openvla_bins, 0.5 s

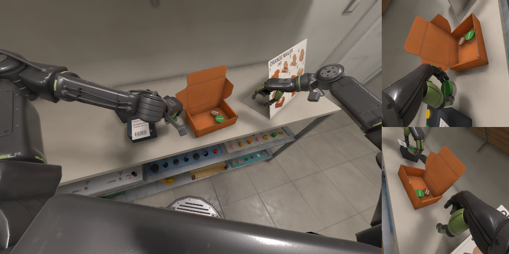R 323 -124 592, -21 45 87, -82 -56 9, 29, tips 15 16 124, 15 77 125, 6 43 74, -10 41 66, -22 39 59. L -81 -44 557, -24 35 90, -58 69 -42, 42, tips 16 -18 124, 24 -74 125, 6 -76 126, -10 -43 56, -22 -42 51. Base. Head 8 54. Camera 1411, 0 -59 -81

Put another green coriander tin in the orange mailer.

129 128 128 128 128 128 78 128 128 128 128 128 128 128 128 128 128 128 128 128 128 128 210 109 150 128 134 135 74 128 128 128 128 128 128 128 128 128 128 128 128 128 128 128 128 128 128 128 128
